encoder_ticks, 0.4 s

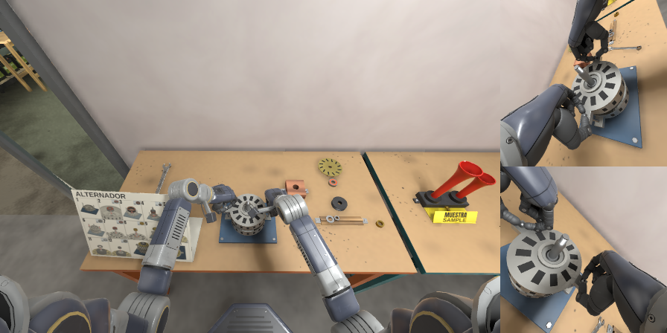R joints 14 6 -36 91 -4 -59 13, 477 -77 117, 0 1 -100, 98 19 0, 1, tips 18 35 106, 19 56 108, 6 45 63, -10 43 55, -22 42 51. L joints 13 14 -20 82 33 -71 -51, 479 88 117, 0 0 -100, -58 82 0, 1, tips 18 -34 107, 19 -55 108, 6 -45 62, -10 -43 55, -22 -42 51. Torso joints 804. Base. Head 0 50. Camera 109 -1 811, 64 0 -77, 0 -100 0
2210,2116,1638,3082,2000,1375,2196,1,18,35,106,19,56,108,6,45,63,-10,43,55,-22,42,51,2198,2204,1818,2981,2427,1245,1463,1,18,-34,107,19,-55,108,6,-45,62,-10,-43,55,-22,-42,51,804,0,0,2048,2049,2616

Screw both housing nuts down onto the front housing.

2324,2147,1575,3073,2205,1360,1896,7,18,31,106,18,63,108,6,44,66,-10,42,57,-22,41,53,2167,2143,1821,3061,2275,1323,1710,9,18,-30,106,18,-63,108,6,-44,65,-10,-42,57,-22,-41,52,803,0,0,2048,2049,2616
